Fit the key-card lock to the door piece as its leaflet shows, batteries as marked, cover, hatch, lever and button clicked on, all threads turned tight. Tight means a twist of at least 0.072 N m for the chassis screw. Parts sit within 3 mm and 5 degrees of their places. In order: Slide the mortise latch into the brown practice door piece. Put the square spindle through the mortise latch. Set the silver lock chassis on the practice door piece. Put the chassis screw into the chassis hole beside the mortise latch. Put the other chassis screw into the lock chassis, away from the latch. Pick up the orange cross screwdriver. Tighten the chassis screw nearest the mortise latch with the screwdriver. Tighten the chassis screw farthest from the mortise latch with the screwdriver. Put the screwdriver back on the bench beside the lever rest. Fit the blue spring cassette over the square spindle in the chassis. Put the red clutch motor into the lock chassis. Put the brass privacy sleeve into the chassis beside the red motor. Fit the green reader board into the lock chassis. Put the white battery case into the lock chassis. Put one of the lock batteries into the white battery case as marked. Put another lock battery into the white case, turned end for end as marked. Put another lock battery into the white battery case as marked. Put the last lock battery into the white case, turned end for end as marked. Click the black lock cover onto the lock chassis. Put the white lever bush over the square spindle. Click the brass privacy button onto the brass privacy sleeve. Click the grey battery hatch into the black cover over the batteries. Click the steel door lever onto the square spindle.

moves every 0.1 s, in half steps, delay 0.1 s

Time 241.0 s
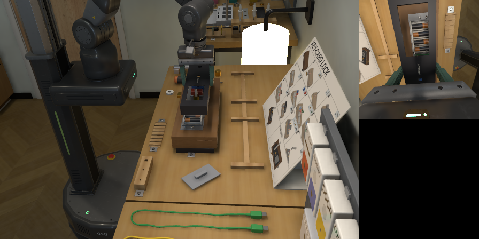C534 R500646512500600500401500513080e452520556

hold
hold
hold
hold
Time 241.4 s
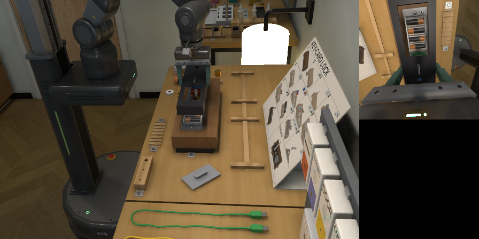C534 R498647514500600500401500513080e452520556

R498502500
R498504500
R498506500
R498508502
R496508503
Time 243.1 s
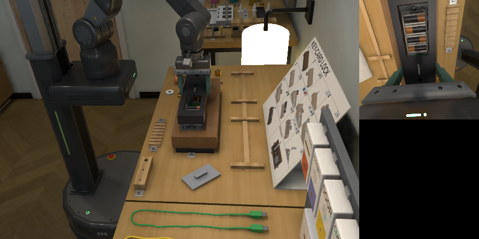C534 R498656514500600500401500513080e457524553

R498508500
R498508502
R498508502
R498510502
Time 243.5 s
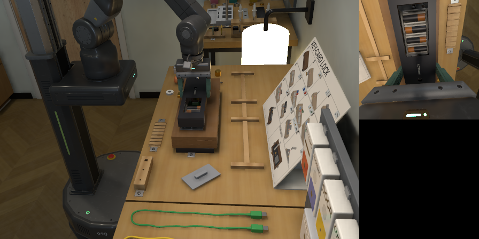C534 R498658513500600500401500513080e459525552

R498508500
R498508502
R498508502
R498508502
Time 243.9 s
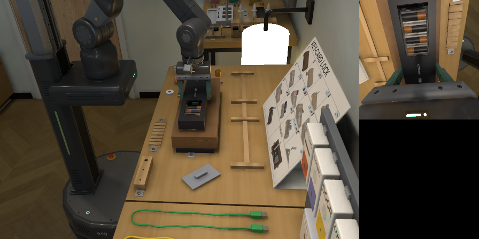C534 R498661513500600500401500513080e460526552

R498506500
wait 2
R498506502
R498510502
R498514502
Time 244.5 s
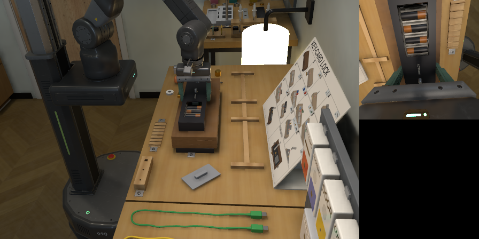C534 R498662513500600500401500513080e461527551

R498518502
R498520500
hold
R498522500
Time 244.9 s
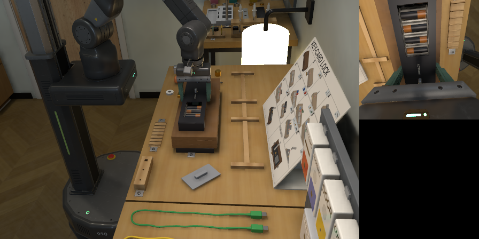C534 R498662514500600500401500513080e462527551

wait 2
R498516500
R498510500
R498506500
R498502500
R498500500
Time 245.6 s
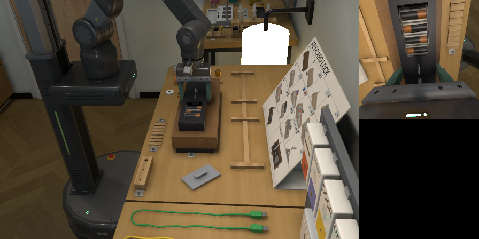C534 R498662514500600500401500513080e461527551

hold
R498498500
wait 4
R498500498
hold
hold
R498498500
hold
hold
hold
R498498500500500500510
R498498500500500500508
hold
hold
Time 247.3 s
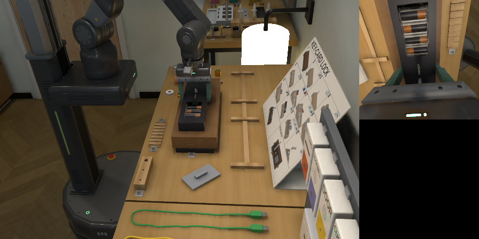C534 R498662513500600500401500513080e461527551

hold
hold
R498496502
R498490500
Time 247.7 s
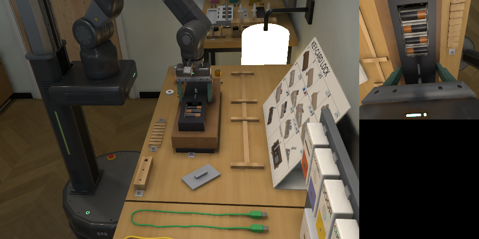C534 R498662513500600501401500513088e461527551

R496484501
R496476501
R498472502
R497476505498496500500
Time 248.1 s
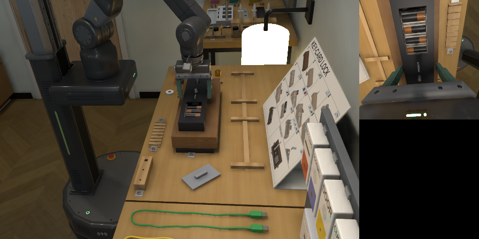C534 R498659513500600501401500513088e459525552

R492478515498488500460
R483470533500472500500
R471466556500450500500
R458470578500430500500
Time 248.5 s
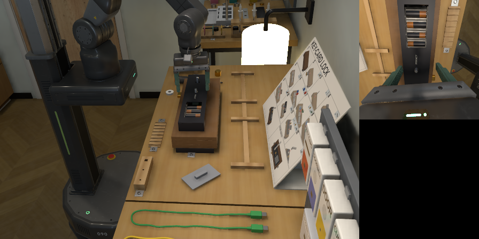C534 R496652518500600500400500498088e455522556

R451482595500416500500
R448498602500408500500
R446518602500408502500
R449540598502412502500
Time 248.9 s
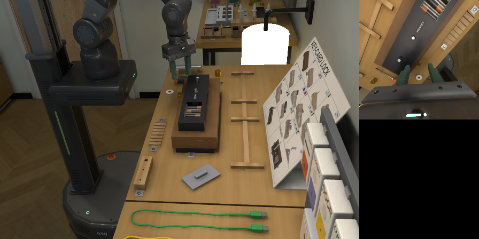C534 R486650538500600499420500440048e445515567

R452556591502418500500
R457568582500426500500
R463570571500436500500
R472564553502452500500
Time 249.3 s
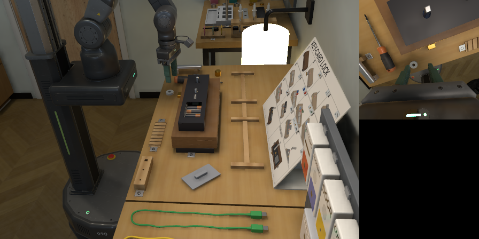C534 R477661555500600499461499408048e449516575

R482550536502468500500
R491532518500484500500
R497518507
hold
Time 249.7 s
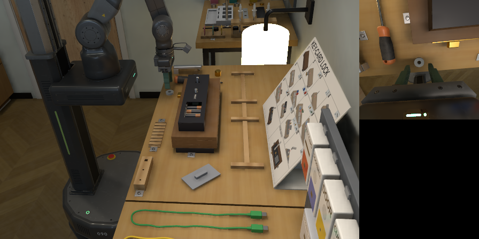C534 R473672563500600499487499401048e462523580

hold
hold
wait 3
R500500498
hold
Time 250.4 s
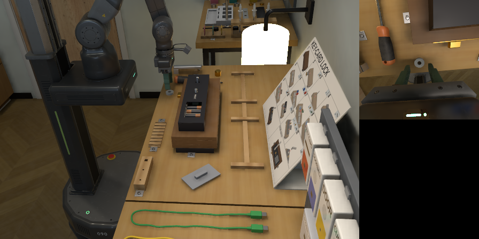C534 R473673563500600500486500401048e463524580

hold
hold
R498508500
R498518500
R498530500
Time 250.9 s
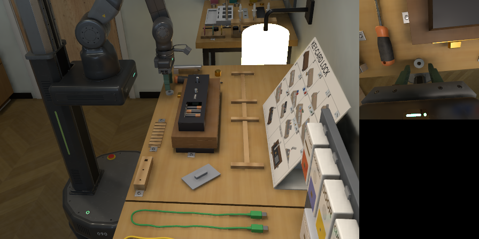C534 R473674563500600500486500401048e465524580

R498536500
R498530500
R498518500
R498508500
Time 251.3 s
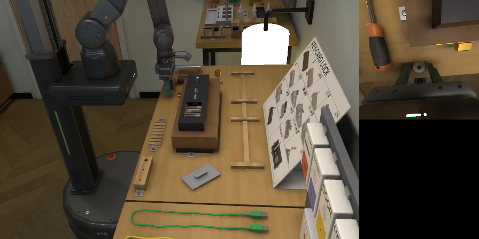C534 R473680563500600500486500401048e473531580

hold
hold
R500498500500498500479
hold
R498500500
